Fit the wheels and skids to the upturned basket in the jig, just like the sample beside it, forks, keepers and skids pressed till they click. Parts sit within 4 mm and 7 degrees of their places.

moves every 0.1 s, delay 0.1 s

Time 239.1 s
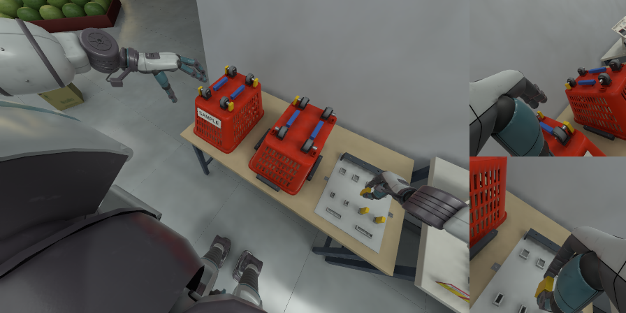C561 R636660296499600500560500580008t521537653i523578655m509554580e659550179 L454600378540591514415542469119t521514652i530370654m506370654e334533287

R478448515
R476450517e504487514
R474452518e504486522
R471454521
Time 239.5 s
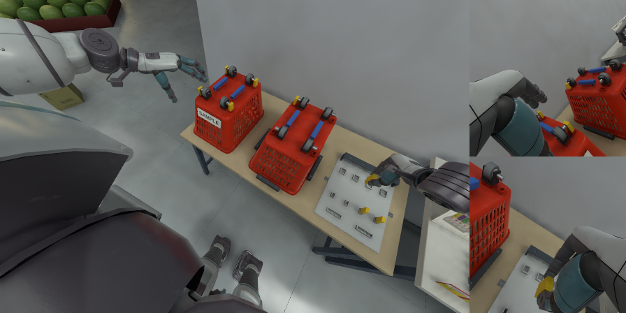C561 R626635302498600500560501580009t521537653i523578655m509555579e660545181 L454600378540591514415542469119t521514652i530370654m506370654e334533287

R469455522
R467458523
R466459524e501485544
R464461525500501499500e500482549
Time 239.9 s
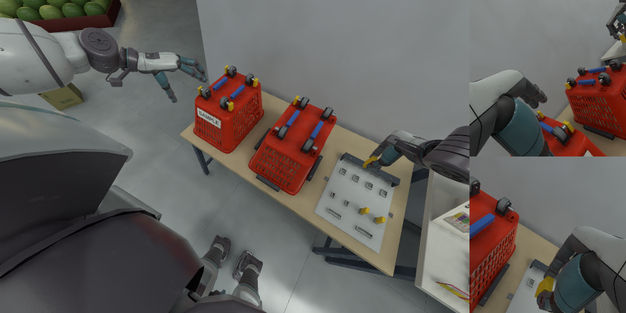C561 R616619309498600500559501580009t521537653i523578655m509555579e661540193 L454600378540591514415542469119t521514652i530370654m506370654e334533286

R462464526e498482553
R460468527e495483555
R460470528e492483557
R458470529500501500500e488481558
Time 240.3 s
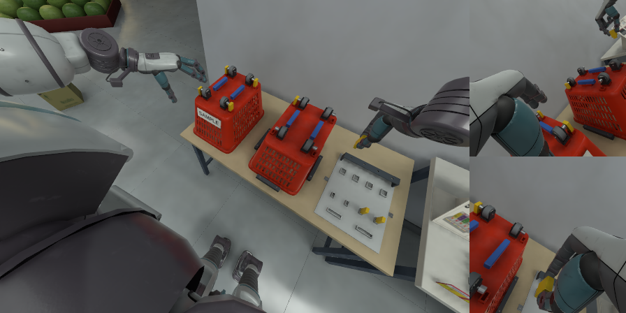C561 R598602321499600500560500580009t521537653i523578655m509555579e661533214 L454600378540591514415542468119t521514652i530370654m506370654e334533286

R457476529500501500500e484484560
R455478531e480484560
R454485531e477487561
R453490532e473490560
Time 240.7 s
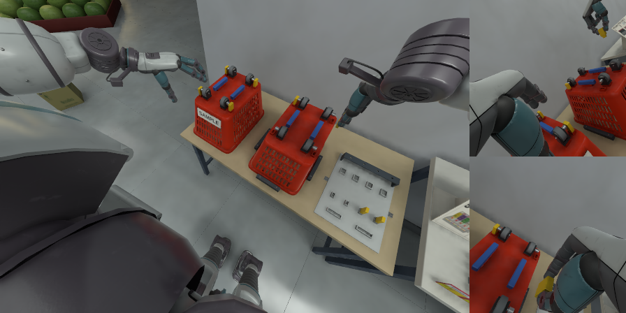C561 R581591334500600501561500579009t521537653i523578655m509555579e654526239 L454600378540591514415542468119t521514652i530370654m506370654e334533287

R453496532501501500500e470494559
R453503532e467499556
R454513531e466506553
R458523529e467512547
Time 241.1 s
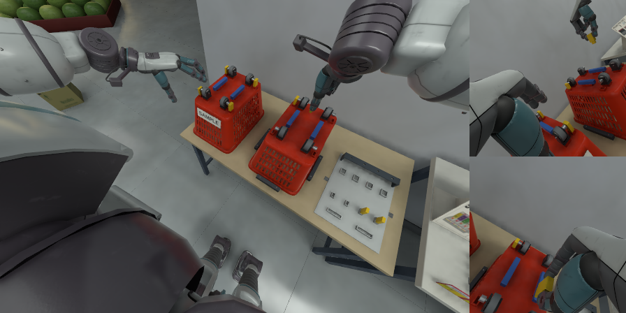C561 R561589347500600501562499579009t521537653i523578655m509555579e642523264 L454600378540591514415542468119t521514652i530370654m506370654e334533286

R463533525501500499500t503515496m500501500e469518542
R470542519e473524534
R477546515e478527526
R485546510e484528517
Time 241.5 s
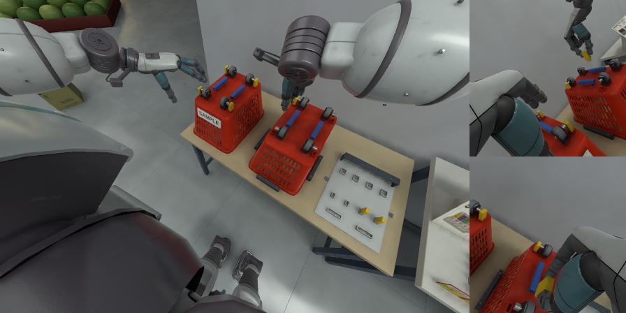C561 R545601358501600501562499578009t522537653i523578655m509556579e629530282 L454600378540591514415542468119t521514652i530370654m506370654e334533286

R491544506501501500500e489527512
R495537503e493522506
R497532501e496519504
R499525501e498515501
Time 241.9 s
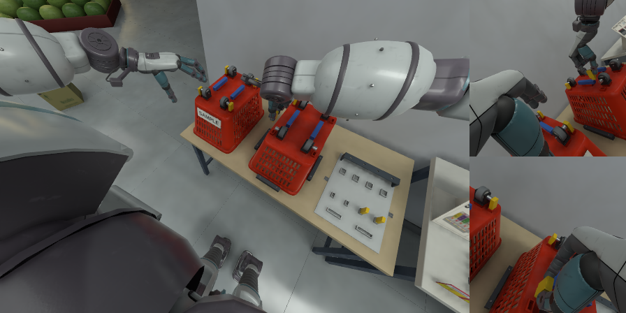C561 R540619361501600501563498578009t522537653i523578655m509556579e623541289 L454600378540591514415542469119t521514652i530370654m506370654e334533286

R500521500e499513501
R500511500e500506500
Re501503500
hold
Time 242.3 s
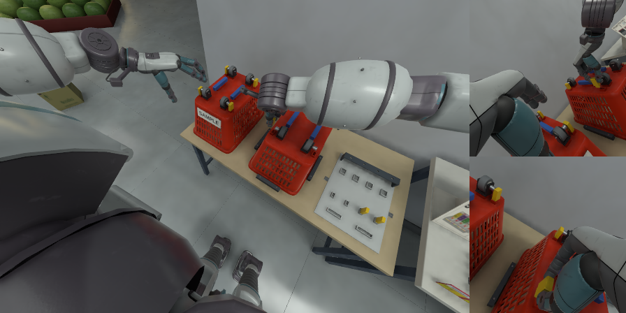C561 R539627362501600502563498578009t522537653i523578655m509556579e622546289 L454600378540591514415542469119t521514652i530370654m506370654e334533286

hold
R502503498
R504506496
R505508496500500499500
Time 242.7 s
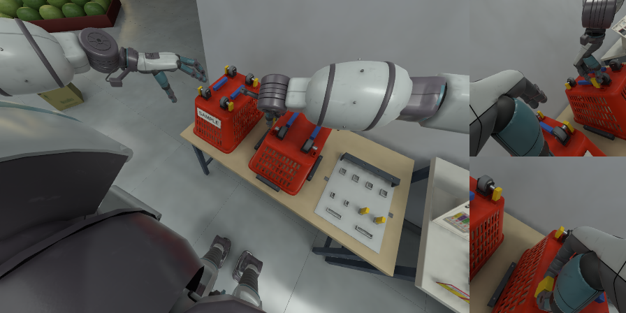C561 R540628361501600502563498578009t522537653i523578655m509556579e622546289 L454600378540591514415542469119t521514652i530370654m506370654e334533286

R505506497
R505504497
R505503496
R503503497
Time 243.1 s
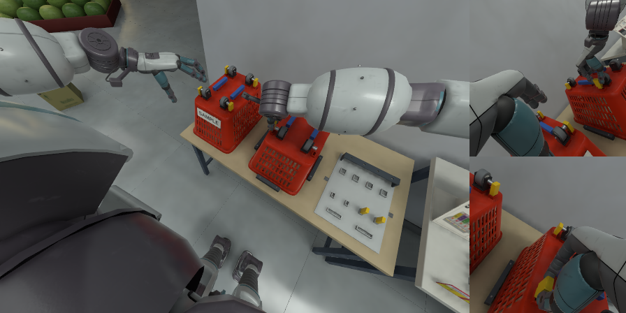C561 R541630360502600502563497578009t522537653i523578655m509556579e623547288 L454600378540591514415542469119t521514652i530370654m506370654e334533286

R501504498
R500506500
R500507500e498501501
R500506500
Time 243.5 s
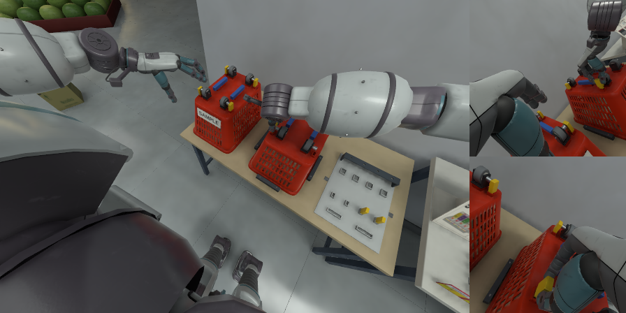C561 R543632359502600502563497578009t522537653i523578655m509556579e624548287 L454600378540591514415542469119t521514652i530370654m506370654e334533286

R500504500
R500505500
hold
hold
